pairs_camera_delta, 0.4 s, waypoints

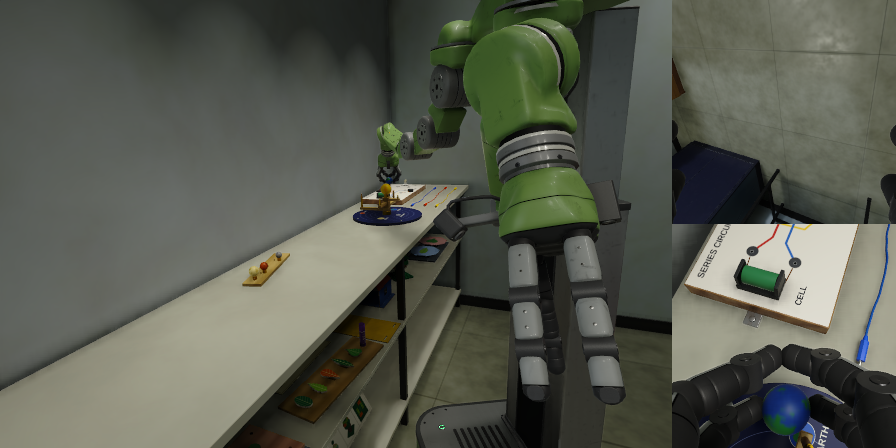R 245 -214 1867, 12 63 76, 99 -3 -14, 0, tips 18 -7 146, 18 6 146, -18 22 146, -18 -20 146. L 176 106 298, 5 96 -26, 53 20 83, 126, tips 18 74 147, 18 -74 147, -18 -74 147, -18 74 147. Base. Camera 437, -7 -96 -25

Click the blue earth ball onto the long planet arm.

R: position x=-2 y=+0 z=-1 rotation rx=+0.3 ry=+0.2 rz=-0.2 thumb thumb_x=+0 thumb_y=+2 thumb_z=-1 index index_x=+0 index_y=-3 index_z=-1 middle middle_x=+0 middle_y=-5 middle_z=-1 ring ring_x=+0 ring_y=+5 ring_z=-2 | L: position x=+0 y=+1 z=-1 rotation rx=+0.1 ry=+0.0 rz=-0.1 | base forward=+0 left=+0 turn_left=+0.0
